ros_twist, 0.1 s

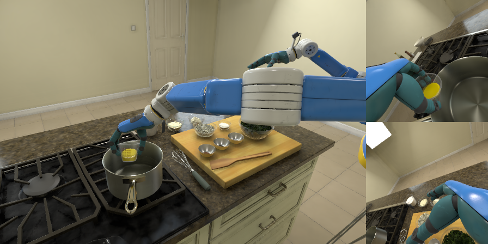R 609 -126 377, 16 91 -38, 93 -27 -26, 96, tips 15 -12 123, 21 106 124, 4 106 125. L 653 560 208, 6 18 -98, -55 -81 -18, 48, tips 15 -12 125, 21 -76 125, 4 -75 125. Camera 118 851 618, 63 -63 -46, -70 -72 2

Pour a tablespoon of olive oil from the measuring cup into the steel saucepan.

right_twist: {linear: {x: 0.000, y: 0.000, z: 0.000}, angular: {x: 0.00, y: 0.00, z: 0.00}}
right_gripper: {position: 0.096}
right_thumb: {thumb_x: 0.000, thumb_y: 0.000, thumb_z: 0.000}
right_index: {index_x: 0.000, index_y: 0.000, index_z: 0.000}
right_middle: {middle_x: 0.000, middle_y: 0.000, middle_z: 0.000}
left_twist: {linear: {x: 0.000, y: 0.000, z: 0.000}, angular: {x: 0.00, y: 0.00, z: 0.00}}
left_gripper: {position: 0.034}
left_thumb: {thumb_x: 0.000, thumb_y: 0.000, thumb_z: 0.000}
left_index: {index_x: 0.000, index_y: 0.000, index_z: 0.000}
left_middle: {middle_x: 0.000, middle_y: 0.000, middle_z: 0.000}
